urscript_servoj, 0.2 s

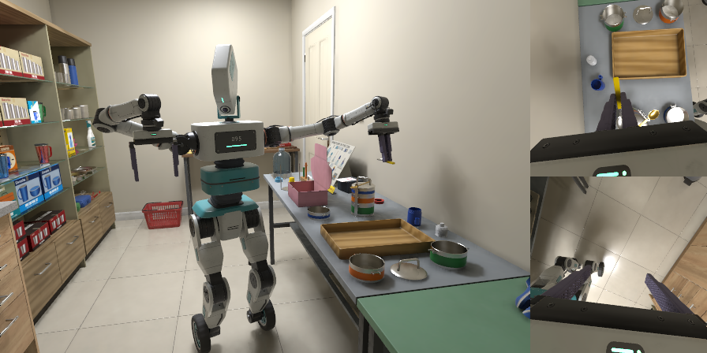R joints 1 112 21 115 -60 100 -149, 326 -389 312, 0 0 -100, 0 -100 0, 128. L joints 110 72 -86 62 -88 96 -22, 507 578 298, 30 -8 -95, -24 -97 0, 11. Torso joints 344. Base. Camera 1543 -558 558, -87 44 -22, 45 89 -3
servoj([0.0223, 1.9496, 0.3717, 2.0021, -1.0550, 1.7453, -2.5962]) # right
rq_move(0) # right
servoj([1.9205, 1.2485, -1.5090, 1.0873, -1.5293, 1.6796, -0.3853]) # left
rq_move(233) # left
set_torso([0.344])
set_base([0.000, 0.000, 0.0000])

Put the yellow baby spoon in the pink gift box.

servoj([0.0269, 1.9444, 0.3697, 2.0032, -1.0582, 1.7463, -2.5962]) # right
servoj([1.9198, 1.2486, -1.5091, 1.0876, -1.5304, 1.6792, -0.3854]) # left
rq_move(243) # left
set_base([-0.061, -0.004, 0.1220])
